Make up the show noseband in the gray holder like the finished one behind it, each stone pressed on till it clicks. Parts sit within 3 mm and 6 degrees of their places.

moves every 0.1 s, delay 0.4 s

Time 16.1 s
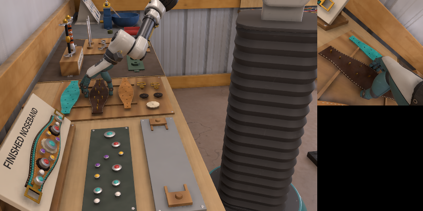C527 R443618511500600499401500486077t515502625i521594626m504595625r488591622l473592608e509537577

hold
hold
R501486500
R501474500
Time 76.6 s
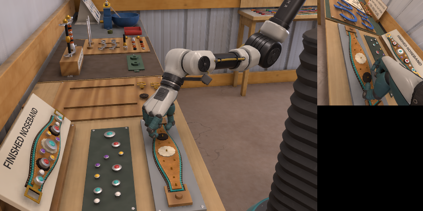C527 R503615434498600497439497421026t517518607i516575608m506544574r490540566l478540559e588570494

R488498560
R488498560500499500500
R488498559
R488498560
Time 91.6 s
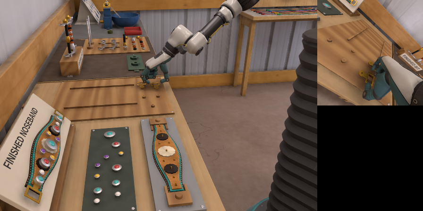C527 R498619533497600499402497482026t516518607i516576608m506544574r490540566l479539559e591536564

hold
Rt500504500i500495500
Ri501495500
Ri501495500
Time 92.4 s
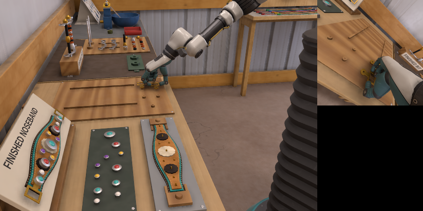C527 R498621533496600499402496482019t517523607i517570608m506544574r490540566l479539559e592539562

Ri501495499m500500497r500500497
Rt500504499i501494499m500500497r500500497l500500498
Rt500504499i501493498m500500497l500500498
Rt500505498i501492497m500500497r500500497l501501498
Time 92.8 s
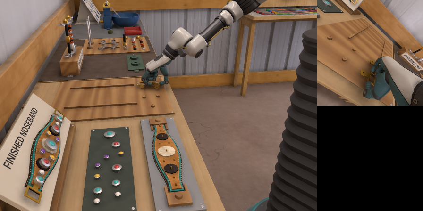C527 R498621533496600499402496482019t516522606i517569607m506544572r490540564l479539558e592538562

Rm500500497l501501498
hold
Rm500500497r500501498l500501498
R501494499
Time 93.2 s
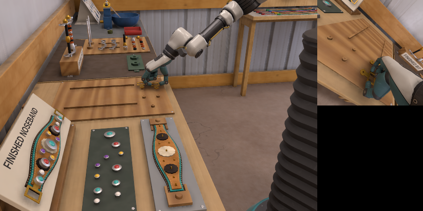C527 R498621533496600499402496482019t517523607i517569608m506544568r490540561l479539555e592538562

R501485499
R501479495t499505498m500501498r500501498l500501499
R501478489
R502483476500501500500
R503491461r499502499
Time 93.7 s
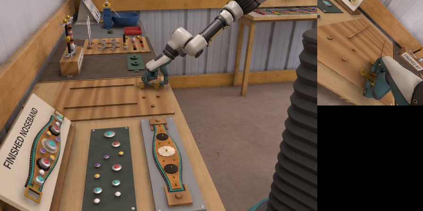C527 R498621533497600499402496482018t517523607i517569608m506544564r490541558l479541552e592538563

R504496448
R503499441
R503499438500501500500
R503499438
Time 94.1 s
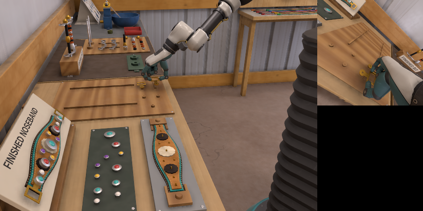C527 R498613527496600500402496483019t517523607i517569608m506545562r490542556l478542551e589533564

R503499438
R503499440
R503500439500501500500
R503500440
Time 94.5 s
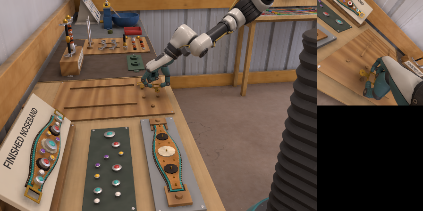C527 R499613508496600499401496484019t517523607i517569608m506545562r490543556l478542551e593550553

R503499440
R503499441
R503499447500501500500
R503499457
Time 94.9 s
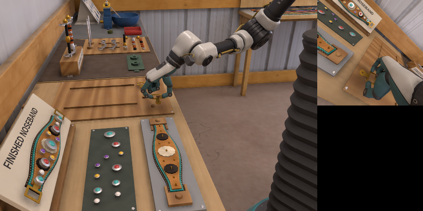C527 R500614484497600499401497485019t517523607i517569608m506545562r490543556l478542551e595568529

R502499473
R501499488
R501498497
R501498500
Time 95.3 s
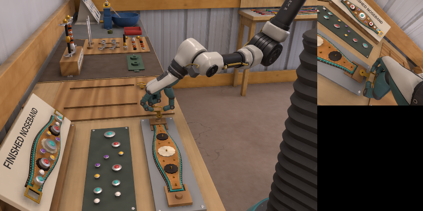C527 R501614461497600499401497485019t517523607i517569608m506545562r490543556l478542551e597574504

hold
hold
hold
hold
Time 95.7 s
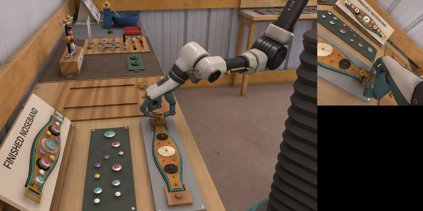C527 R501614454497600500401497486019t517523607i517569608m506545562r490543556l478542551e597574496

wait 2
R501503500500501500500
R501507500500502500500
R501510499500502500500
R501508499
R501505500
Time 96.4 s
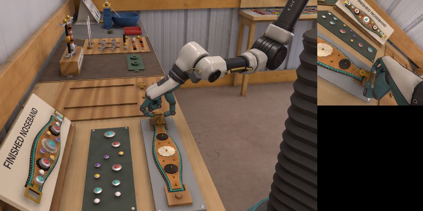C527 R501614454497600499401497486019t517523607i517569608m506545562r490543556l478542551e597574496

R501501500
hold
hold
hold
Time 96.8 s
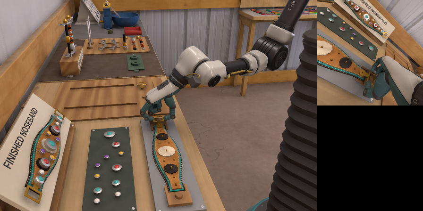C527 R501618454497600500401497488019t517523607i517569608m506545562r490543556l478542551e597574495

hold
Rt499503498i501495498
Rt500501500i500498500
Rt500499500i500501500
Rt500496500i500504500
Rt498494500i499506500
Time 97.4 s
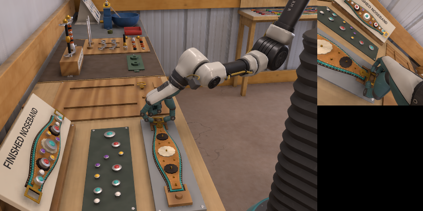C527 R501619454497600499401497488019t517523607i517569608m506545562r490543556l478542551e597574495

Rt499496500m500499504r500499502l500499502
Rt500499500m500499506r500498506l500499503
Rr500499504l501497504
Rm500500506r501497504l501499505
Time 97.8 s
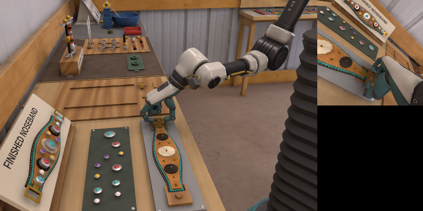C527 R501619454497600499401497488021t517522607i517570608m506545562r490543556l478542551e597574495

Rm500500506r500498504l500500503
Rl500500503
Rm500500503r500500502
Rr500500502
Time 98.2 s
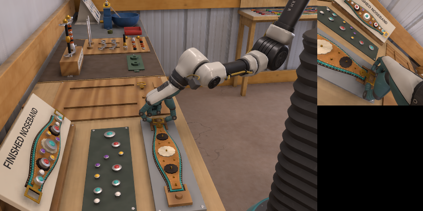C527 R501619454497600500401497488026t516518607i516575608m506544568r490541560l478540555e597574495

Rr500501502l501500501
hold
hold
R501493500
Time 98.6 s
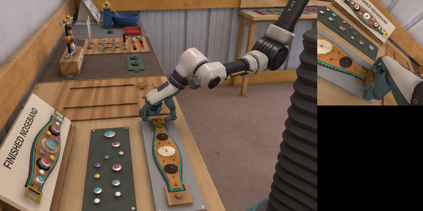C527 R501619454497600500401497488026t516518607i516575608m506544574r490539565l478539559e597574495

R501485500
R499482510
R495485526i500501500
R492491543
R489495553
R489497557500501500500
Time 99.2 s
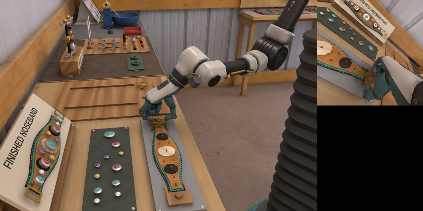C527 R501617454497600499401497488026t516518607i516575608m506544574r490540566l479539559e597574496

R489497558
R489496557
R488496557
R488497557
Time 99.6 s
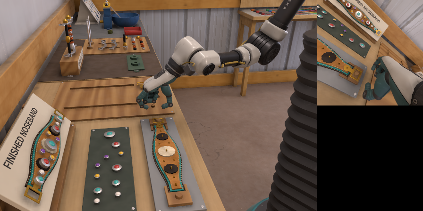C527 R498613468497600500401497488026t516518607i516576608m506544574r490540566l479539559e594572510

R489497558
R489497558
R488497557
R488497557
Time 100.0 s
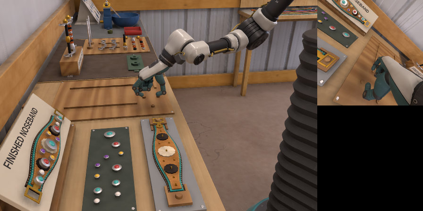C527 R493612491497600500401497489026t516518607i516576608m506544574r490540566l479539559e590564532

R488497556
R490497550
R492497539500501500500
R496497524
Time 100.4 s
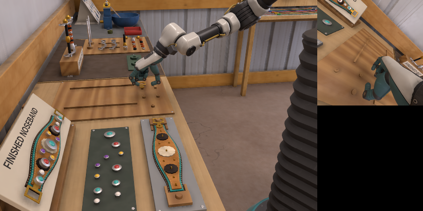C527 R488612514497600499401497489026t516518607i516576608m506544574r490540566l479539559e587550549

hold
R501498502
hold
hold
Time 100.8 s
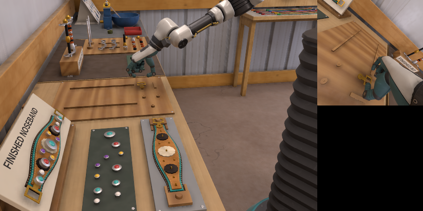C527 R483611534497600499401497489026t516518607i516576608m506544574r490540566l479539559e584539557

hold
hold
hold
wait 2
R502506496501499500500
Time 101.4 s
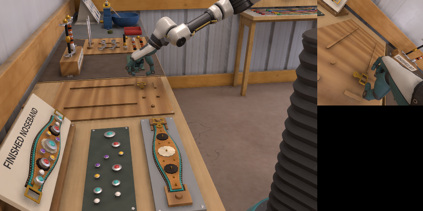C527 R483611537497600499401497490026t516518607i516576608m506544574r490540566l479539559e584537557

R502513493501498500500
R502517492500498500500
R501516494
R501514497500499501500
R501511498
R501506499
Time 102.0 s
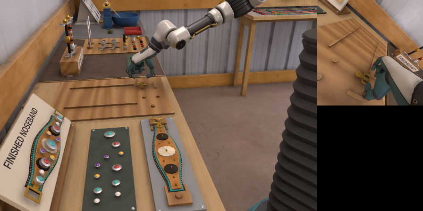C527 R483615536497600500401497488026t516518607i516576608m506544574r490540566l479539559e584541555

R502502499
hold
Rt501505500i501495500
hold
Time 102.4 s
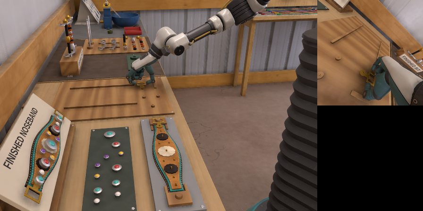C527 R483621535497600499401497487026t516518607i516576608m506544574r490540566l479539559e585548550

Rt500504499i500495499
Ri500495500
Ri501495500
Rt500497500i500499500
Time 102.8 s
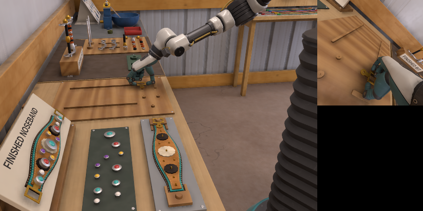C527 R483621535496600500401496487023t517520607i517574608m506544574r490540566l479539559e585548550

Rt500500499i500498499m500500499r500500499
Rt500502499i500498498m500500497r500500497l500500498
Rt500504499i501496498
Rm500500497r500500497l500500497
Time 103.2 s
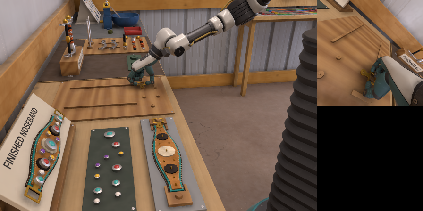C527 R483621535496600500401496487019t516522606i517569608m506544574r490540566l479539559e585548550

Rt500504500i501494499m500500497r500500497
Rt500504499i501494498m500500497l501500498
Rt500505499i501493498m500500497r500500497l501501498
hold
